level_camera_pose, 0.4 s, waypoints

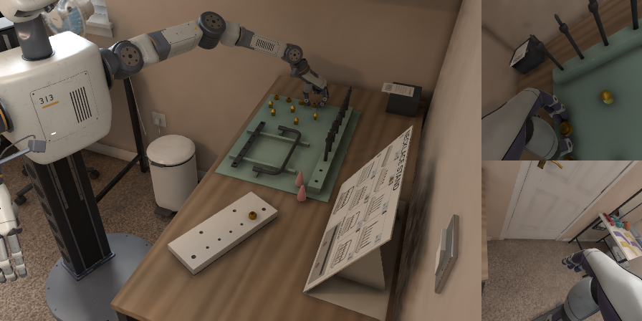R -437 655 547, 0 100 0, 39 0 -92, 96, tips 15 -12 123, 21 106 124, 4 106 125, -13 107 122, -28 104 102. L 283 876 1456, 0 100 0, -99 0 13, 29, tips 15 -25 124, 23 -68 125, 6 -69 125, -9 -40 66, -22 -39 60. Base. Camera 897, 0 62 78, 100 1 0
R391664387500600500539500408096t500500500i500500500m500500500r500500500l500500500 L571719614500600500401500513029t500500500i500500500m500500500r500500500l500500500 B500500500

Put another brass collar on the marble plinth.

L571719614500600500401500513020t500496500i500505500m500506500
